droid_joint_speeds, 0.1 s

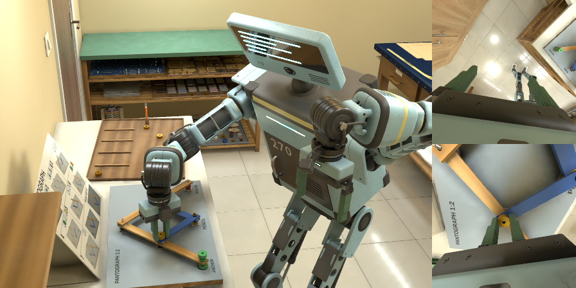R joints 89 5 -55 67 54 -108 145, 580 -52 69, 0 0 -100, -99 11 0, 23. L joints 1 132 34 85 128 -99 18, 452 418 389, 0 0 -100, 0 -100 0, 110. Torso joints 444. Base. Camera 1245 1063 1067, -54 -70 -47, -79 61 1

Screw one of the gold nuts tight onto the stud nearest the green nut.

[0.00, 0.00, 0.00, 0.00, 0.00, 0.00, 0.02, 0.70, 0.00, 0.00, 0.00, 0.00, 0.00, 0.00, 0.00, 0.00, 0.000, 0.000, 0.000, 0.00]
